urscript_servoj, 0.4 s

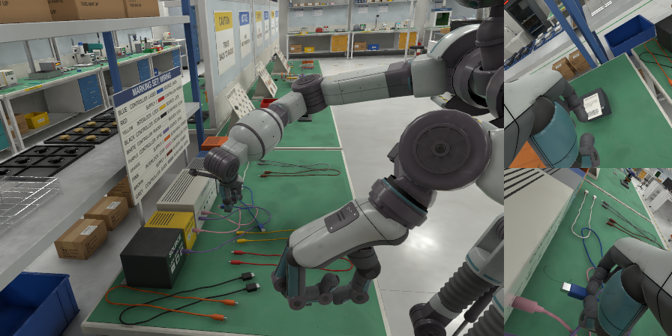R joints 96 28 -99 82 65 -107 156, 742 -194 47, 2 0 -100, -17 -99 0, 0, tips 24 46 133, 28 67 135, 9 56 79. L joints 118 106 -94 136 67 -68 44, 467 493 309, 1 1 -100, -98 -18 -1, 10, tips 24 -37 133, 26 -80 135, 9 -54 93. Torso joints 512. Base. Camera 495 863 675, 14 -90 -40, -99 -14 -5
servoj([1.6725, 0.4939, -1.7353, 1.4358, 1.1306, -1.8619, 2.7258]) # right
rq_move(255) # right
set_thumb([0.024, 0.046, 0.133]) # right
set_index([0.028, 0.067, 0.135]) # right
set_middle([0.009, 0.056, 0.079]) # right
servoj([2.0670, 1.8502, -1.6369, 2.3705, 1.1716, -1.1861, 0.7628]) # left
rq_move(235) # left
set_thumb([0.024, -0.037, 0.133]) # left
set_index([0.026, -0.080, 0.135]) # left
set_middle([0.009, -0.054, 0.093]) # left
set_torso([0.512])
set_base([0.000, 0.000, 0.0000])

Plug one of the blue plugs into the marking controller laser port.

servoj([1.6777, 0.4679, -1.7500, 1.3701, 1.0991, -1.8065, 2.7070]) # right
rq_move(254) # right
set_thumb([0.025, 0.052, 0.130]) # right
set_index([0.029, 0.062, 0.132]) # right
servoj([2.0681, 1.8510, -1.6356, 2.3711, 1.1730, -1.1864, 0.7623]) # left
set_base([0.000, 0.000, -0.0001])
